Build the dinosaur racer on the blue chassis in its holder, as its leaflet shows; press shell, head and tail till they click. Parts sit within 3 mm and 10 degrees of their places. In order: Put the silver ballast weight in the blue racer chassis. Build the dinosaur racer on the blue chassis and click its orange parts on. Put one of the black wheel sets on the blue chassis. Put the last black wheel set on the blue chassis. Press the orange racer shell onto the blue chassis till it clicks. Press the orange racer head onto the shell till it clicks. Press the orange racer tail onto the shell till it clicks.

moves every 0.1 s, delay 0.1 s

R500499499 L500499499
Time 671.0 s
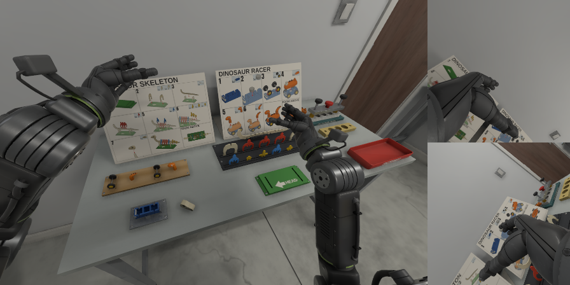C543 R545563348425486565565506576081t513490603i518589604m503590605r489590602l476588586e569628255 L463527335574489566566498425081t513510603i518411604m503411605r489410602l476412586e395584275

R500497499 L500497499
R500490499e500491501 L500490499e500491500
R500480499e500482501 L500481499e500482500
R500472499e500474502 L500472498e500473501
R500468498e500472505 L500468498e501470503
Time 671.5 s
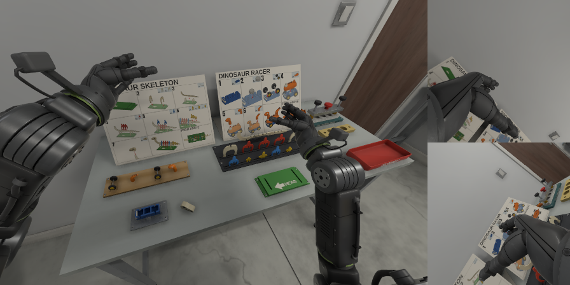C543 R545562348425486565565506576081t513490603i518589604m503590605r489590602l476588586e569629256 L463526335574489566566498425081t513510603i518411604m503411605r489410602l476412586e395585275

R500470499e500473504 L500469498e501472502
R501472499e500474501 L500472499e501474501
R501479499e499475495 L500479499e499478497
R500487499e499483493 L500487499e499486496
hold
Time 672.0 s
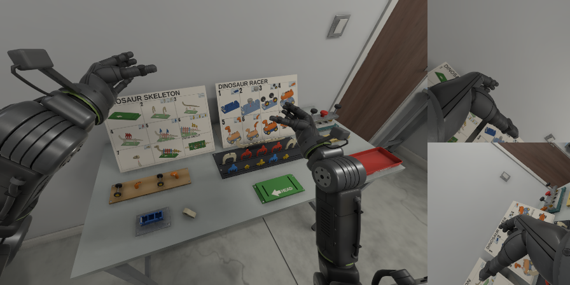C543 R546562348425486565565506576081t513490603i518589604m503590605r489590602l476588586e569628257 L463526335574489566566498425081t513510603i518411604m503411605r489410602l476412586e395585275

hold
hold
R500501500500498497500
R500502500500495493500
R500504500500491488500 L501499498
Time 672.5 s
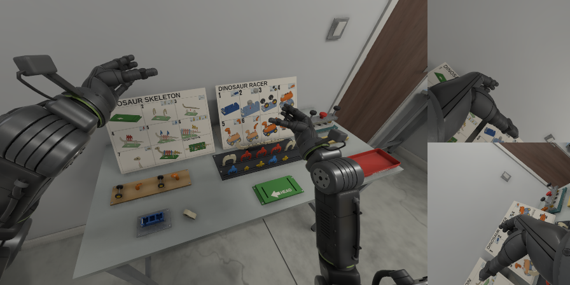C543 R545563348425487564564505576081t513490603i518589604m503590605r489590602l476588586e570628255 L463527335574489566566498425081t513510603i518411604m503411605r489410602l476412586e395584275

R500506501500489485500
R500508502500487483500
R499508503499487482500
R499508503499486481500
R498508503499486481500
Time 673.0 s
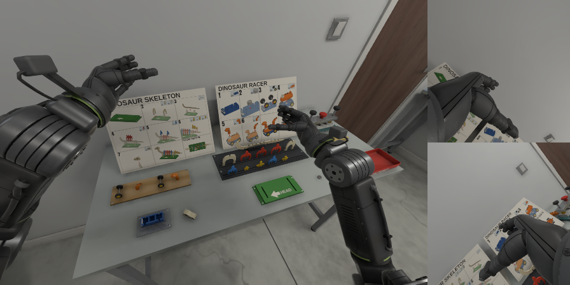C543 R544567349414507550550492586081t513490603i518589604m503590605r489590602l476588586e588620255 L463527335575489566566498425081t513510603i518411604m503411605r489410602l476412586e395585275

R498508503500486481500
R498508503500486481500
R498509503499486481500
R497510503499486481500
R497510502499487481500
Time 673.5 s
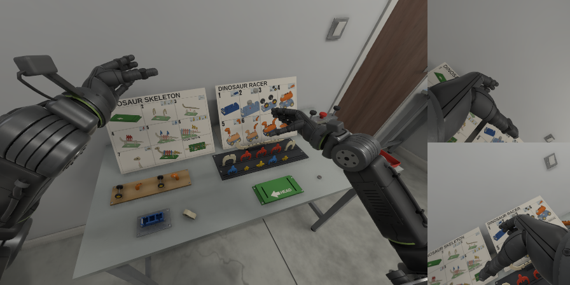C543 R543572350411532531527482595081t513490603i518589604m503590605r489590602l476588586e606604257 L463527335574489566566498425081t513510603i518411604m503411605r489410602l476412586e395585275

R497510502500487480500
R497510502500487480500
R497511503500486481500
R496511503499486481500
R496511503499486481500
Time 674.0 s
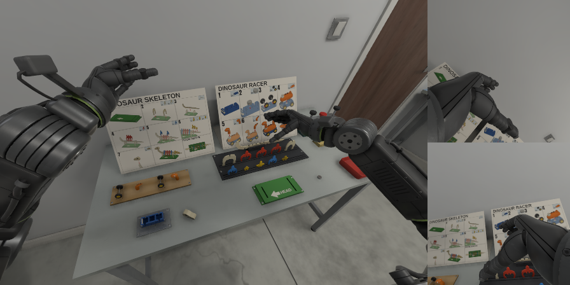C543 R542578351419557513501479598081t513490603i518589604m503590605r489590602l476588586e614589263 L463527335574489566566498425081t513510603i518411604m503411605r489410602l476412586e395584275

R496511502500486481500
R496512502500486481500
R495512502500486481500
R495513502500487481500
R495514502500487481500
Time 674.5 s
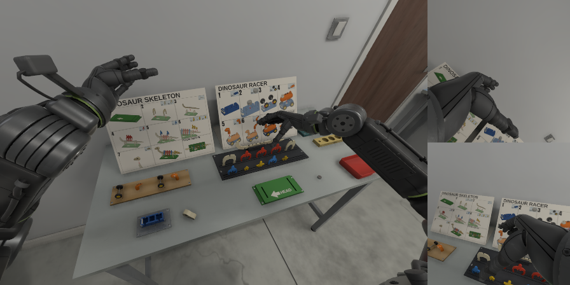C543 R541584352437578497475483595081t513490603i518589604m503590605r489590602l476588586e614582272 L463527335574489566566498425081t513510603i518411604m503411605r489410602l476412586e395584275

R495514502500487481500
R494514502499486480500
R494513502499486481500e486496525
R494512502500488483500e489492522
R496510501500490486500e493490516
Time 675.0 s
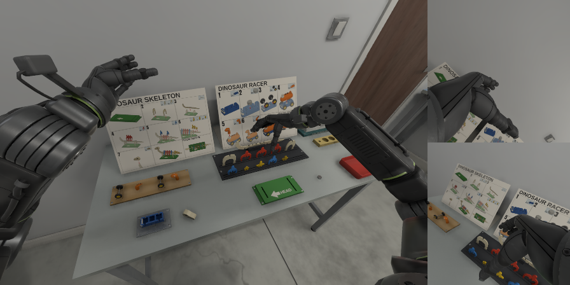C543 R540591353463592486453495588081t513490603i518589604m503590605r489590602l476588586e609581282 L463527335574489566566498425081t513510603i518411604m503411605r489410602l476412586e395584275

R498506500500494491500e496492510
R499502499
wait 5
R499499498
hold
hold
hold
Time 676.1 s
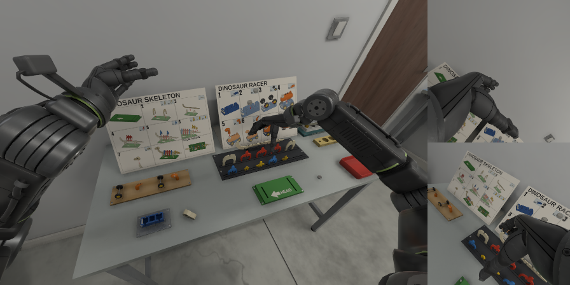C543 R539593353474595483447500585081t513490603i518589604m503590605r489590602l476588586e607578287 L463527335574489566566498425081t513510603i518411604m503411605r489410602l476412586e395584275

Rm500499500
Ri498500500m500487500r500493501l500499501
Ri497500500m500460488r500468497l501483506
Ri496500500m501454471r501447475l505456499
Ri497500500m502466461r502456458l506448476
Rm502486470r501478462l504466460
Rr501496480l501489469
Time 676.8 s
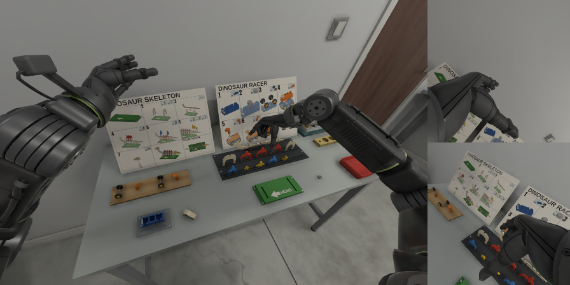C543 R539593353474595483447500585063t513490603i514589604m504541577r491537579l481543584e608578287 L463527335574489566566498425081t513510603i518411604m503411605r489410602l476412586e395584275

Rl500501486
Rl500501496
R505502498t500505501i500495501r500500497l500500497
R514507498t500509500i499490499e509494491
R527514499501501500500t500511495i500489494
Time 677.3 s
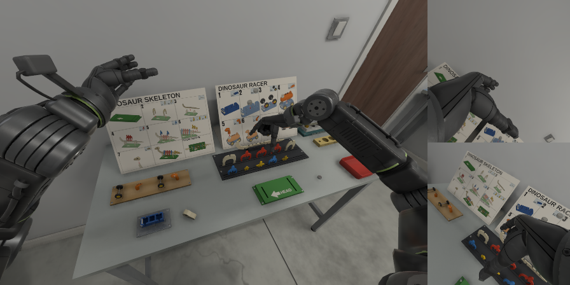C543 R540594353474595483447500585059t513491604i513587604m506537563r492533558l482533551e608578286 L463527335574489566566498425081t513510603i518411604m503411605r489410602l476412586e395584275

R540521499501502500500t500513488i500488487
R549527499500502500500t500511488i500489489
R555530499500502500500t500511491i500490493
R556531499500503500500t501511496i501490498
R557531499t501510498i501495499
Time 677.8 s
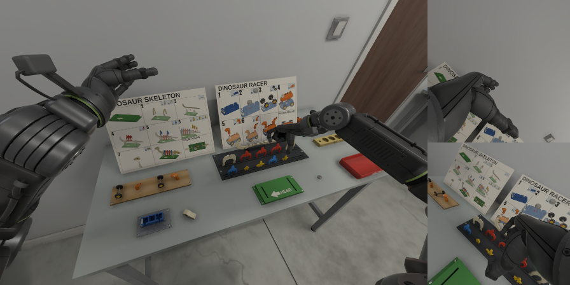C543 R556603353473595484448500586029t513510592i513567592m506537563r492533556l482532550e615574276 L463527335575489566566498425081t513510603i518411604m503411605r489410602l476412586e395584275

R557530499500503499500t501504500i501495500
R557530499t500501500
R556530499500503499500
R556531499t500501500i500499500
R556531498500503499500i500497499m500500499r500501499
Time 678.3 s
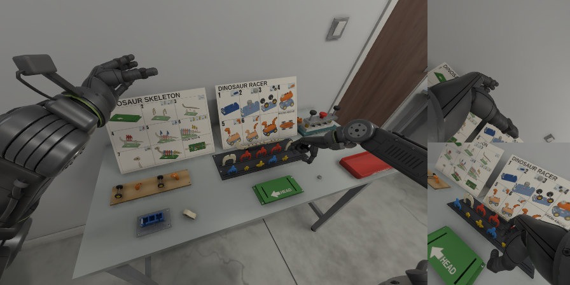C543 R581616353472595485452500588017t514518591i514559592m506537563r492533556l482532550e620568268 L463527335575489566566498425081t513510603i518411604m503411605r489410602l476412586e395584275

R556531498t500506498i501493497m500500498r500500498l501501499
R556530498500502499500t500501500i500499500m500499500r500500499l501500500
R554530499500502499500i499503501
R549527499i499504502m500500501r500500501
R539522499
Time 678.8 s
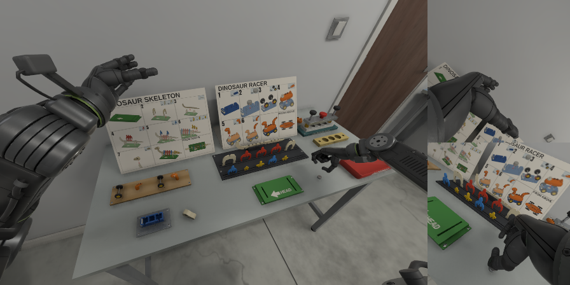C543 R606630353472595486455499589013t514521590i514557591m506536562r492533555l482533550e619574268 L463527335575489566566498425081t513510603i518411604m503411605r489410602l476412586e395584275

R526515499500501499500
R513508499
hold
hold
hold
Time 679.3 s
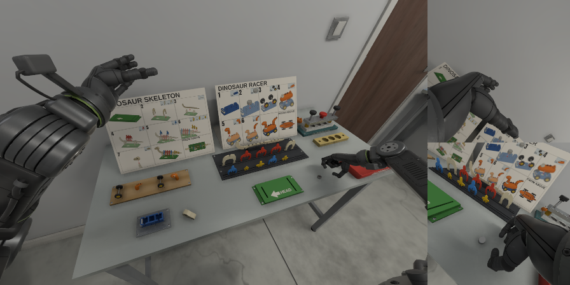C543 R617637353472595487456500590015t514520591i514559592m506537563r492533556l482533550e615580271 L463527335574489566566498425081t513510603i518411604m503411605r489410602l476412586e395584275

hold
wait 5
R491502497e502498497
R483507496e503498495
R480512495
R483515495
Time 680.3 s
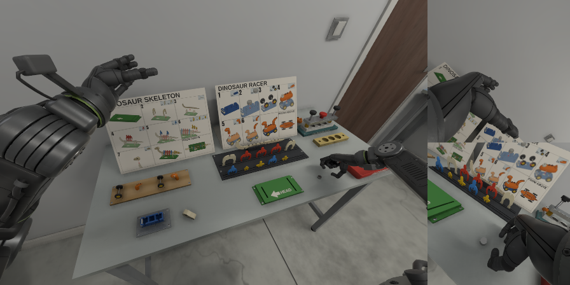C543 R615638353473595487456500590015t514520591i514559592m506537563r492533556l482533550e616579270 L463527335574489566566498425081t513510603i518411604m503411605r489410602l476412586e395584275

R488516496
R491515496
R495510497
hold
hold
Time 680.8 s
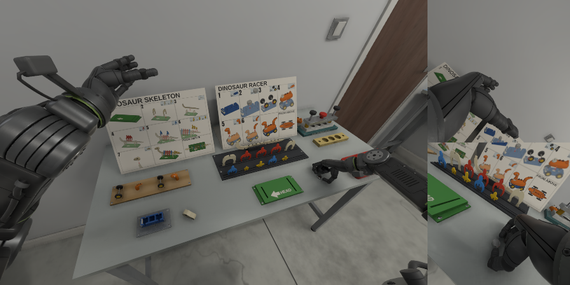C543 R610645351472595487456500590015t514520591i514559592m506537563r492533556l482533550e616581269 L463527335574489566566498425081t513510603i518411604m503411605r489410602l476412586e395585274

R499500498
hold
Rt500503500i500497500
R499500499t501505500i501495500
R499501499
Ri500495500
Ri500495500
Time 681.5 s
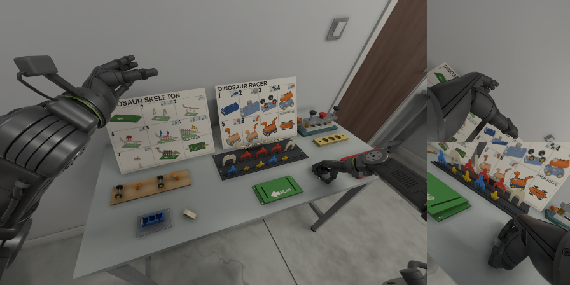C543 R610645351472595487456500590009t515524590i515554591m506537563r492533556l482533550e616582269 L463527335574489566566498425081t513510603i518411604m503411605r489410602l476412586e395585275

Rt500502500i501495500
Rt500503500i501495500
Rt499499500i500499500
Rt500502499i500498499m500500499r500500499l500500499
Rt500504498i501496497m500500497r500500497l500500498
R500499499t500506498i501495497
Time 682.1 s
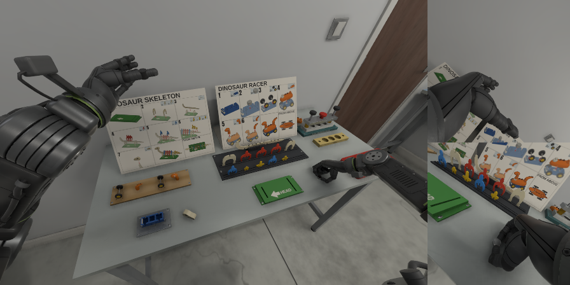C543 R610645351472595487456500590005t515525590i515549591m506537562r492533556l482533550e616582269 L463527335574489566566498425081t513510603i518411604m503411605r489410602l476412586e395585275

R500491499m500500497r500500497l501500498
R498482499t500506498i501493497m500500497l501500498
R490476498t500504498i500495498r500500498
R479476497500501500500t500502499i500497499m500500497r500500498l500500498
R464479496500503500500t501503499i501496498
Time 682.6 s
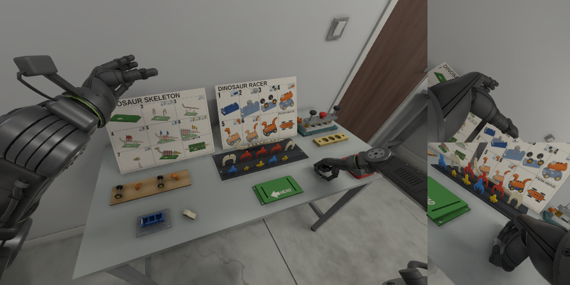C543 R609641351473595487456500590005t515526590i515549592m506537558r492533552l483533547e617579268 L463527335575489566566498425081t513510603i518411604m503411605r489410602l476412586e395585274

R451482496500504501500t501504499m500500498r500501498l500501499
R442484495500504501500i501495497m500501498l500501499
R438484495500504501500t500505498i501494497l500501499
R437484495500505501500t500506497m500501498r500501498l500501499
R436483495500505501500i501494497l500501499
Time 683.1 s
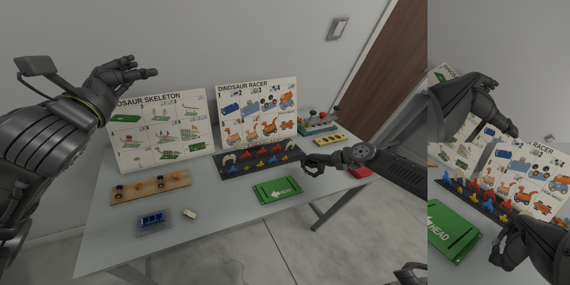C543 R589633350472595488461500592005t515526590i515549591m506538554r492534549l482534545e621570265 L463527335574489566566498425081t513510603i518411604m503411605r489410602l476412586e395585275

R436483495501505501500t500507497i501493497l500501499
R436483495501505501500r499501499l500501499
R437484495500505501500
R437483495500505501500
R437483495500505500500
